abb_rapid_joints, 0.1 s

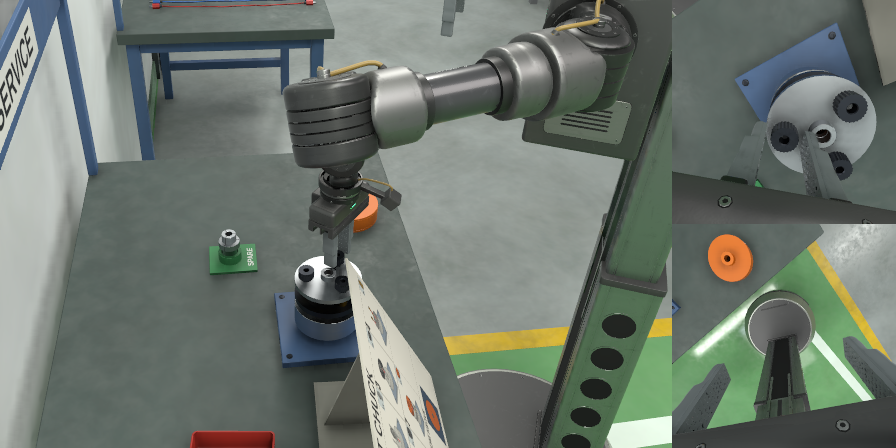R joints 115 14 -71 143 -83 34 -135, 300 -100 410, 0 0 -100, 0 -100 0, 110. L joints 93 48 -118 127 -68 -13 151, 388 312 143, 0 0 -100, 26 96 0, 33. Torso joints 892. Base. Camera 130 1256 957, 21 -76 -61, -96 -29 3
T_ROB_R: MoveAbsJ [115.4,14.0,-70.9,142.9,-83.4,34.4,-134.8], vmax, fine, tool0;
T_ROB_R: g_MoveTo 110.0;
T_ROB_L: MoveAbsJ [93.3,47.7,-117.8,127.3,-68.2,-13.2,151.2], vmax, fine, tool0;
T_ROB_L: g_MoveTo 33.4;
Set_torso [892.3];
Set_base [0.0,0.0,0.0];

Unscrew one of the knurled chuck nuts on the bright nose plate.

T_ROB_R: MoveAbsJ [115.5,14.0,-70.9,142.9,-83.4,34.5,-134.8], vmax, fine, tool0;
T_ROB_L: MoveAbsJ [93.5,48.0,-118.0,127.5,-67.9,-13.3,132.6], vmax, fine, tool0;
T_ROB_L: g_MoveTo 36.0;
